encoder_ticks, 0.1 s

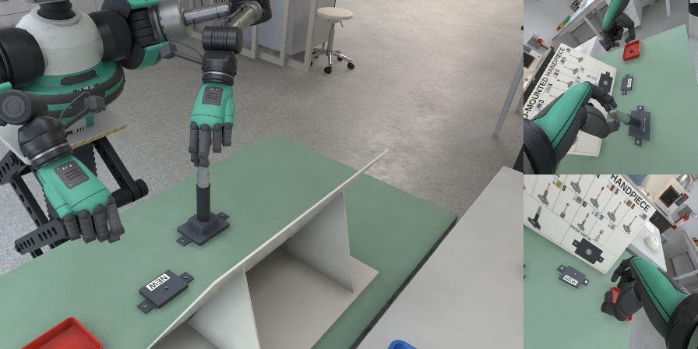R joints 122 70 -105 118 -108 64 -126, 530 -237 153, 3 6 -100, 100 0 3, 11, tips 17 28 106, 17 66 107, 7 44 74, -10 40 66, -21 40 59. L joints 121 40 -100 105 102 -53 10, 502 13 183, 0 -1 -100, -57 82 -1, 23, tips 15 -28 124, 24 -65 126, 7 -66 125, -10 -40 66, -21 -39 59. Torso joints 217. Base. Camera 1066 -528 656, -51 66 -55, 76 64 6
3433,2841,856,3388,817,2782,617,11,17,28,106,17,66,107,7,44,74,-10,40,66,-21,40,59,3421,2508,912,3241,3204,1444,2157,23,15,-28,124,24,-65,126,7,-66,125,-10,-40,66,-21,-39,59,217,0,0,2048

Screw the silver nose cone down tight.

3433,2841,856,3388,817,2782,617,11,17,29,106,17,66,107,7,44,74,-10,40,66,-21,40,59,3419,2508,914,3240,3207,1443,2150,15,15,-32,124,24,-60,126,7,-61,125,-10,-40,66,-21,-40,59,217,0,0,2048
